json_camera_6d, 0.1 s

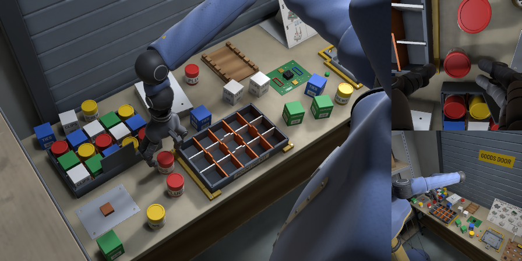R -99 68 1426, 0 61 79, -81 46 -36, 72, tips 0 -48 176, 15 46 178, -15 46 178. Base. Camera 1268, 0 -61 -79
{"arm": {"position": [-0.099, 0.068, 1.426], "rotation": [0.583, 0.643, -0.497, -0.812, 0.459, -0.360], "gripper": 0.072, "thumb": [0.000, -0.048, 0.176], "index": [0.015, 0.046, 0.178], "middle": [-0.015, 0.046, 0.178]}, "base": [0.000, 0.000, 0.000]}

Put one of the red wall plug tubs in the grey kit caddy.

{"arm": {"position": [-0.100, 0.069, 1.427], "rotation": [0.583, 0.643, -0.497, -0.812, 0.459, -0.360], "gripper": 0.071, "thumb": [0.000, -0.047, 0.176], "index": [0.015, 0.045, 0.178], "middle": [-0.015, 0.045, 0.178]}, "base": [0.000, 0.000, 0.000]}
